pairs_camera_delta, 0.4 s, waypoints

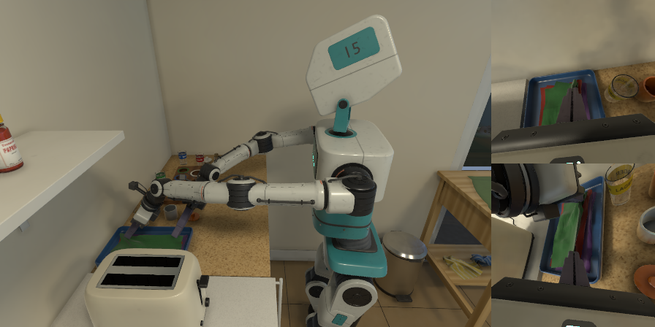R -259 261 1013, -47 88 -10, 6 14 99, 2. L -434 263 1015, -60 70 39, 5 -45 89, 2. Base. Camera 729, -3 -89 -45

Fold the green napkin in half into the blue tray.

R: position x=+1 y=+1 z=+3 rotation rx=+0.0 ry=+0.0 rz=-0.1 grip=+22 | L: position x=+0 y=+1 z=+3 rotation rx=+0.1 ry=-0.1 rz=+0.1 grip=+22 | base forward=+0 left=+0 turn_left=+0.0
